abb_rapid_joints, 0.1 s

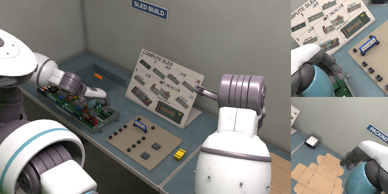R joints 4 81 61 119 90 -103 21, 429 -545 532, 0 0 -100, 100 0 0, 119, tips 21 -14 152, 30 130 154, 6 130 155. L joints 95 67 -100 132 34 -61 73, 570 215 104, 5 -1 -100, -99 14 -5, 39, tips 22 -29 153, 33 -87 154, 9 -89 154. Torso joints 527. Base. Camera -206 -756 1133, 60 52 -60, 67 -75 2
T_ROB_R: MoveAbsJ [4.3,80.7,60.7,119.0,90.2,-103.4,21.2], vmax, fine, tool0;
T_ROB_R: g_MoveTo 119.0;
T_ROB_R: Set_thumb [21.3,-13.6,151.9];
T_ROB_R: Set_index [29.9,129.6,153.6];
T_ROB_R: Set_middle [5.8,130.3,154.5];
T_ROB_L: MoveAbsJ [94.6,67.0,-100.3,132.0,33.9,-60.8,73.4], vmax, fine, tool0;
T_ROB_L: g_MoveTo 39.0;
T_ROB_L: Set_thumb [21.6,-29.0,153.0];
T_ROB_L: Set_index [33.3,-87.4,154.3];
T_ROB_L: Set_middle [9.1,-89.5,154.1];
Set_torso [527.2];
Set_base [0.0,0.0,0.0];

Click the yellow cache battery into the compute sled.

T_ROB_R: MoveAbsJ [4.3,80.6,60.7,119.0,90.2,-103.5,21.2], vmax, fine, tool0;
T_ROB_R: Set_thumb [21.2,-13.5,151.9];
T_ROB_R: Set_index [30.0,129.5,153.6];
T_ROB_L: MoveAbsJ [95.2,61.4,-100.4,129.0,36.6,-57.2,67.2], vmax, fine, tool0;
T_ROB_L: g_MoveTo 44.3;
T_ROB_L: Set_thumb [21.8,-26.2,153.1];
T_ROB_L: Set_index [33.3,-89.7,154.4];
T_ROB_L: Set_middle [8.9,-91.6,154.3];
